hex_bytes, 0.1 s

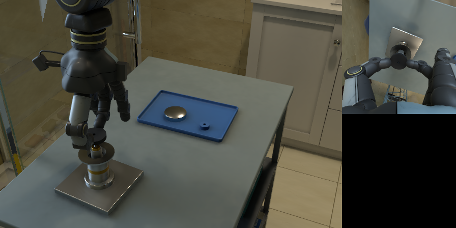R -147 486 639, -4 99 -12, 21 13 97, 35, tips 0 -31 158, 30 105 172, 0 28 159, -30 100 174. Camera 1462, 0 57 82, 100 0 0

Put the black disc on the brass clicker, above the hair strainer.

7FF808810800800800DCC800800800800800800800800800800800800
